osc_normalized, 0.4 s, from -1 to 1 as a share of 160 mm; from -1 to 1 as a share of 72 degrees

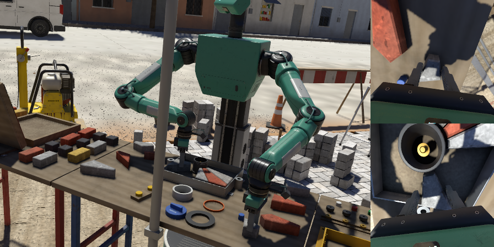R 410 -60 55, 1 1 -100, 92 39 1, 62. L 724 377 42, 1 0 -100, 100 -5 1, 44. Base. Camera 1891 610 748, -87 -39 -30, -44 89 9

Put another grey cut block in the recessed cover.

[0.106, -0.124, 0.186, -0.013, 0.006, -0.010, -0.12, -0.007, -0.003, 0.319, 0.000, 0.000, 0.000, 0.38, 0.000, 0.000, 0.000]
